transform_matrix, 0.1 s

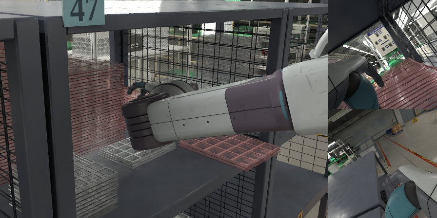R 440 -339 1434, 80 -29 -52, -39 -91 -9, 119, tips 21 -14 152, 30 130 154, 6 130 155. L 940 -209 931, 63 -4 -77, -77 4 -63, 112, tips 17 12 152, 26 -95 155, 6 -147 152. Camera -20 819 1363, 61 -73 -30, -76 -65 2
right matrix: 0.451 -0.395 0.801 0.440 -0.278 -0.914 -0.294 -0.339 0.848 -0.090 -0.522 1.434; gripper: 0.119; thumb: 0.021 -0.014 0.152; index: 0.030 0.130 0.154; middle: 0.006 0.130 0.155
left matrix: -0.052 -0.772 0.634 0.940 -0.999 0.038 -0.036 -0.209 0.004 -0.635 -0.773 0.931; gripper: 0.112; thumb: 0.017 0.012 0.152; index: 0.026 -0.095 0.155; middle: 0.006 -0.147 0.152

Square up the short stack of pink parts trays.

right matrix: 0.451 -0.395 0.801 0.441 -0.278 -0.914 -0.295 -0.339 0.848 -0.090 -0.522 1.434
left matrix: -0.051 -0.777 0.628 0.925 -0.999 0.039 -0.033 -0.206 0.001 -0.629 -0.778 0.928; gripper: 0.110; index: 0.027 -0.090 0.155
